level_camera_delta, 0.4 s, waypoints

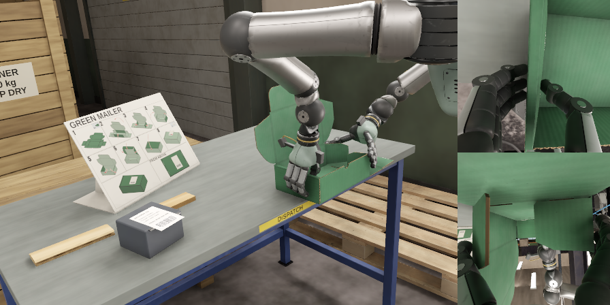R 344 485 1282, -67 47 -58, 65 0 -76, 126, tips 0 -97 130, 23 89 137, 0 91 136, -23 90 136. L 176 506 1108, -6 98 17, 76 -6 64, 16, tips 0 17 144, 23 -17 146, 0 -17 146, -23 -17 145. Base. Camera 541, -3 33 94, 100 8 0

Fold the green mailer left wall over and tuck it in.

R500500500500499500499t500501501i500500500m500500500r500499502 L498498496513503484484t500483493i500509498m500508498r500507498 B500499500
